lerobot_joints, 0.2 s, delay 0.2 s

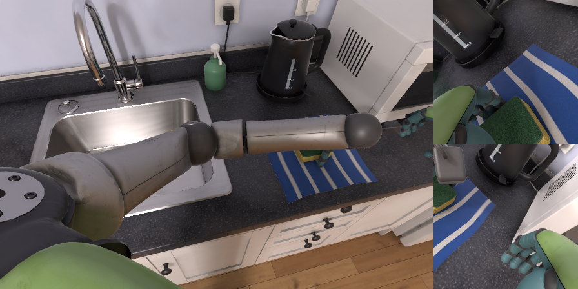R joints 68 25 -55 59 79 -68 -33, 705 -140 983, 0 0 -100, 56 83 0, 56, tips 15 11 124, 21 82 125, 4 83 125, -12 83 122, -27 85 109. L joints 55 10 -63 79 14 -105 93, 616 64 897, 0 1 -100, -72 -70 -1, 90, tips 15 6 124, 21 -99 126, 4 -99 125, -12 -100 122, -27 -98 106. Camera 111 44 1445, 50 36 -78, 59 -81 0
{"right_j1.pos": 68.2, "right_j2.pos": 24.8, "right_j3.pos": -54.8, "right_j4.pos": 58.6, "right_j5.pos": 78.8, "right_j6.pos": -68.4, "right_j7.pos": -33.1, "right_grip.pos": 58, "right_thumb_x.pos": 15.1, "right_thumb_y.pos": 11.5, "right_thumb_z.pos": 124.3, "right_index_x.pos": 21.0, "right_index_y.pos": 82.3, "right_index_z.pos": 125.4, "right_middle_x.pos": 4.0, "right_middle_y.pos": 82.5, "right_middle_z.pos": 125.2, "right_ring_x.pos": -12.4, "right_ring_y.pos": 83.2, "right_ring_z.pos": 121.7, "right_little_x.pos": -27.5, "right_little_y.pos": 84.9, "right_little_z.pos": 109.1, "left_j1.pos": 55.2, "left_j2.pos": 9.9, "left_j3.pos": -63.4, "left_j4.pos": 78.7, "left_j5.pos": 14.1, "left_j6.pos": -104.8, "left_j7.pos": 93.0, "left_grip.pos": 94, "left_thumb_x.pos": 15.0, "left_thumb_y.pos": 5.7, "left_thumb_z.pos": 124.4, "left_index_x.pos": 21.0, "left_index_y.pos": -99.3, "left_index_z.pos": 125.6, "left_middle_x.pos": 4.1, "left_middle_y.pos": -99.4, "left_middle_z.pos": 125.3, "left_ring_x.pos": -12.5, "left_ring_y.pos": -100.0, "left_ring_z.pos": 121.6, "left_little_x.pos": -27.2, "left_little_y.pos": -97.8, "left_little_z.pos": 105.7}

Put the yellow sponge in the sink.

{"right_j1.pos": 68.2, "right_j2.pos": 24.7, "right_j3.pos": -54.8, "right_j4.pos": 58.6, "right_j5.pos": 78.8, "right_j6.pos": -68.4, "right_j7.pos": -33.1, "right_grip.pos": 59, "right_thumb_x.pos": 15.2, "right_thumb_y.pos": 11.2, "right_thumb_z.pos": 124.3, "right_index_x.pos": 20.9, "right_index_y.pos": 82.6, "right_index_z.pos": 125.5, "right_middle_x.pos": 4.1, "right_middle_y.pos": 83.1, "right_middle_z.pos": 125.2, "right_ring_x.pos": -12.5, "right_ring_y.pos": 83.0, "right_ring_z.pos": 121.7, "right_little_x.pos": -27.4, "right_little_y.pos": 85.0, "right_little_z.pos": 109.0, "left_j1.pos": 55.2, "left_j2.pos": 9.9, "left_j3.pos": -63.4, "left_j4.pos": 78.7, "left_j5.pos": 14.1, "left_j6.pos": -104.8, "left_j7.pos": 93.0, "left_grip.pos": 65, "left_thumb_x.pos": 15.1, "left_thumb_y.pos": -9.3, "left_thumb_z.pos": 124.6, "left_index_x.pos": 21.0, "left_index_y.pos": -85.9, "left_index_z.pos": 125.8, "left_middle_x.pos": 4.1, "left_middle_y.pos": -83.8, "left_middle_z.pos": 125.3, "left_ring_x.pos": -12.4, "left_ring_y.pos": -84.2, "left_ring_z.pos": 121.6, "left_little_x.pos": -27.7, "left_little_y.pos": -78.6, "left_little_z.pos": 109.2}
